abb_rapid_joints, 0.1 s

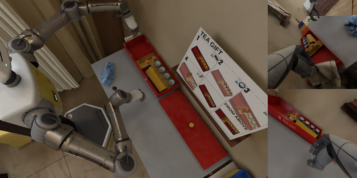R joints 46 63 -73 134 23 -77 88, 545 -205 113, 0 0 -100, 100 1 0, 24, tips 15 31 134, 25 71 135, 6 71 135, -12 71 132. L joints 72 46 -68 54 120 -66 -80, 781 263 136, 14 0 -99, -1 100 0, 0, tips 17 -43 133, 18 -59 134, 7 -49 68, -11 -47 60. Torso joints 758. Base. Camera 402 -562 1169, 14 37 -92, 88 -48 -6
T_ROB_R: MoveAbsJ [46.1,62.8,-72.5,133.7,22.7,-77.4,87.6], vmax, fine, tool0;
T_ROB_R: g_MoveTo 24.3;
T_ROB_R: Set_thumb [15.3,30.5,134.2];
T_ROB_R: Set_index [24.5,70.9,135.3];
T_ROB_R: Set_middle [6.3,71.2,135.3];
T_ROB_R: Set_ring [-11.5,71.1,131.5];
T_ROB_L: MoveAbsJ [72.2,45.6,-68.4,54.1,119.8,-65.6,-79.6], vmax, fine, tool0;
T_ROB_L: g_MoveTo 0.0;
T_ROB_L: Set_thumb [17.4,-42.8,133.0];
T_ROB_L: Set_index [18.0,-58.8,133.9];
T_ROB_L: Set_middle [7.1,-48.9,67.9];
T_ROB_L: Set_ring [-11.1,-46.7,60.3];
Set_torso [758.3];
Set_base [0.0,0.0,0.0];

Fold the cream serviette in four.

T_ROB_R: g_MoveTo 24.6;
T_ROB_R: Set_thumb [15.0,30.6,134.2];
T_ROB_R: Set_middle [6.3,71.5,135.2];
T_ROB_L: MoveAbsJ [72.1,45.0,-68.7,55.5,119.2,-64.2,-78.1], vmax, fine, tool0;
T_ROB_L: Set_thumb [18.3,-55.3,128.1];
T_ROB_L: Set_index [20.0,-46.8,129.0];
T_ROB_L: Set_middle [7.1,-48.8,67.7];
T_ROB_L: Set_ring [-11.0,-46.8,60.3];
